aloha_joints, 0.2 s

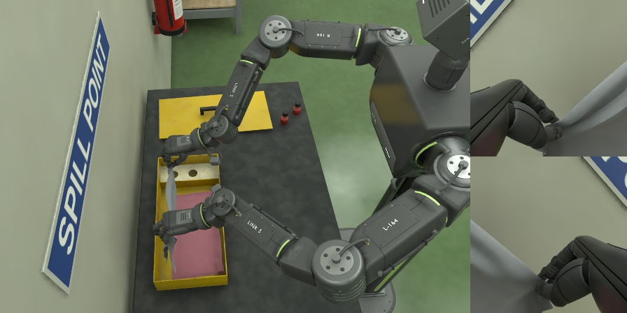R joints 93 18 -122 80 24 -49 106, 693 -60 246, 41 1 -91, 91 2 41, 0, tips 13 27 104, 18 38 104, 2 38 105, -11 38 102, -24 40 92. L joints 81 35 -102 86 17 -50 89, 689 153 244, 40 1 -92, -92 -1 -40, 7, tips 13 -28 104, 17 -40 105, 3 -54 104, -11 -41 103, -24 -43 91. Torso joints 896. Base. Camera 552 603 1152, -5 -60 -80, -100 7 1
[1.416, 0.614, -1.779, 1.497, 0.304, -0.871, 1.549, 0.08, 0.013, -0.028, 0.104, 0.017, -0.040, 0.105, 0.003, -0.054, 0.104, -0.011, -0.041, 0.103, -0.024, -0.043, 0.091, 1.631, 0.307, -2.129, 1.391, 0.414, -0.863, 1.850, 0.00, 0.013, 0.027, 0.104, 0.018, 0.038, 0.104, 0.002, 0.038, 0.105, -0.011, 0.038, 0.102, -0.024, 0.040, 0.092, 0.896, 0.000, 0.000, 0.000]

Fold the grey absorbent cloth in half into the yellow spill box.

[1.399, 0.589, -1.778, 1.453, 0.293, -0.853, 1.554, 0.00, 0.014, -0.041, 0.100, 0.016, -0.031, 0.101, 0.003, -0.054, 0.104, -0.011, -0.042, 0.103, -0.023, -0.043, 0.091, 1.607, 0.300, -2.129, 1.350, 0.400, -0.838, 1.851, 0.00, 0.014, 0.040, 0.100, 0.016, 0.031, 0.101, 0.003, 0.034, 0.103, -0.011, 0.038, 0.102, -0.023, 0.041, 0.092, 0.896, 0.000, 0.000, 0.000]
